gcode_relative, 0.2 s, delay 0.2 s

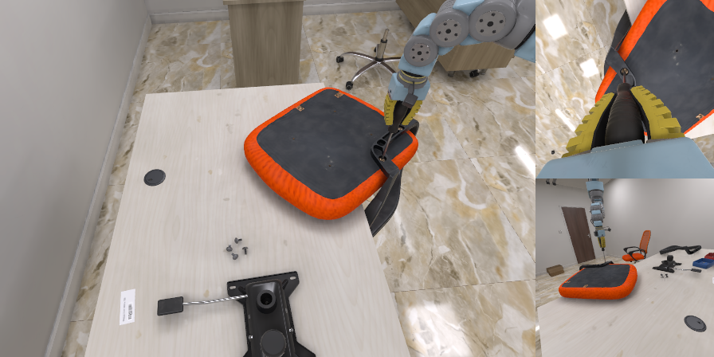R 795 -66 244, 0 0 -100, 93 37 0, 17. Base. Camera 839 695 854, 26 -57 -78, -92 -39 -2

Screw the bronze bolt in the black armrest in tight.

G91 G1 X-0.5 Y0.6 Z0.6 A0.0 B0.1 C24.0 S4.3
